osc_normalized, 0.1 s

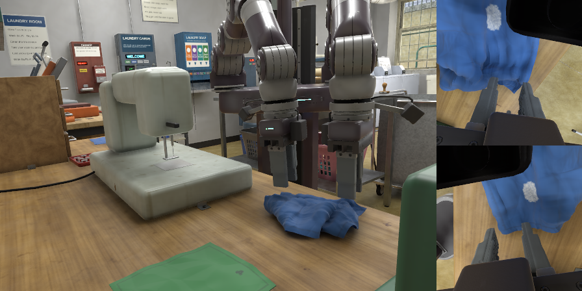R 546 39 828, 1 7 -100, 94 -34 -1, 34. L 593 154 828, 1 1 -100, -93 37 -1, 31. Camera 1152 81 1029, -94 -28 -21, -27 96 -6

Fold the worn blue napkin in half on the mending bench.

[0.000, 0.000, 0.000, 0.000, 0.000, 0.000, 0.28, 0.000, 0.000, 0.000, 0.000, 0.000, 0.000, 0.35]
